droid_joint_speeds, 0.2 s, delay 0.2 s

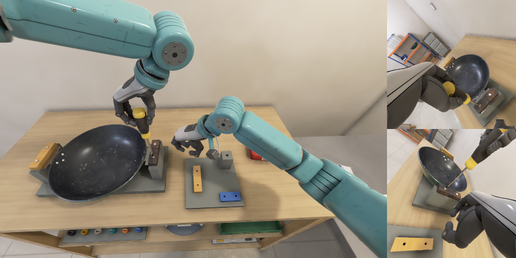R joints 54 20 -53 106 51 -79 3, 457 0 142, 0 0 -100, 49 87 0, 6, tips 17 32 106, 18 63 108, 6 43 75. L joints 129 10 -115 95 106 -104 155, 458 119 295, 0 -1 -100, -14 -99 1, 23, tips 15 -26 124, 24 -64 126, 6 -63 125. Torso joints 319. Base. Head -3 46. Camera 144 -5 576, 70 -4 -72, -5 -100 0

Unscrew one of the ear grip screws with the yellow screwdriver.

[-0.01, 0.01, 0.00, 0.01, 0.00, 0.00, 0.00, 0.94, 0.000, 0.000, 0.000, 0.000, 0.000, 0.000, 0.000, 0.000, 0.000, 0.13, 0.14, 0.13, 0.45, -0.42, 0.15, -0.57, 0.92, 0.000, 0.000, 0.000, 0.000, 0.000, 0.000, 0.000, 0.000, 0.000, 0.001, 0.000, 0.000, 0.00, 0.00, 0.00]
